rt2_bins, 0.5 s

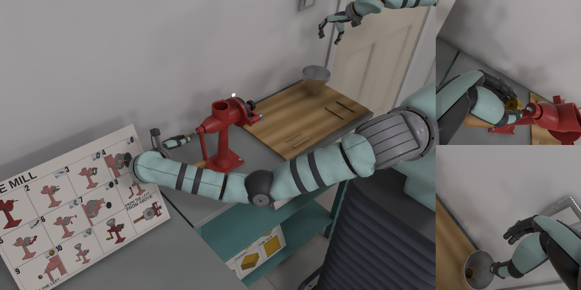R 542 -206 1112, 10 0 -99, 98 16 10, 44, tips 12 11 104, 20 68 105, 5 67 105. L 519 440 1008, -1 -100 -8, -83 -3 56, 17, tips 13 -24 105, 20 -53 105, 5 -53 105. Base. Camera -228 931 1779, 58 -47 -67, -63 -77 0

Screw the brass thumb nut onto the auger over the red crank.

0 128 128 128 128 128 128 116 128 128 128 128 128 128 128 128 128 130 124 129 114 131 129 247 128 128 128 128 128 128 128 128 128 128 128 128
